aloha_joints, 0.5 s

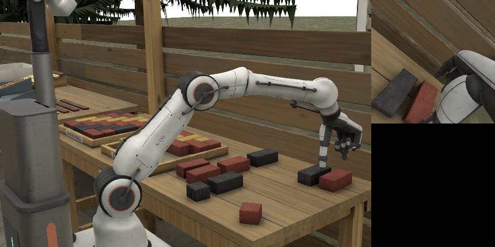R joints 17 37 64 5 54 -47, 815 -151 95, -1 1 -100, 99 12 -1, 83, tips 21 -5 176, 21 138 178, 9 62 105, -14 57 94, -30 56 84. Torso joints 352. Base. Camera -478 -1096 630, 56 79 -25, 81 -59 -3
[0.294, 0.644, 1.125, 0.094, 0.941, -0.824, 0.61, 0.021, -0.005, 0.176, 0.021, 0.138, 0.178, 0.009, 0.062, 0.105, -0.014, 0.057, 0.094, -0.030, 0.056, 0.084, 0.352, 0.000, 0.000, 0.000]

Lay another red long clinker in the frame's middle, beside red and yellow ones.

[0.301, 0.663, 1.109, 0.092, 0.929, -0.822, 0.61, 0.021, -0.005, 0.176, 0.021, 0.137, 0.178, 0.009, 0.062, 0.105, -0.014, 0.057, 0.094, -0.030, 0.056, 0.084, 0.352, 0.000, 0.000, 0.000]
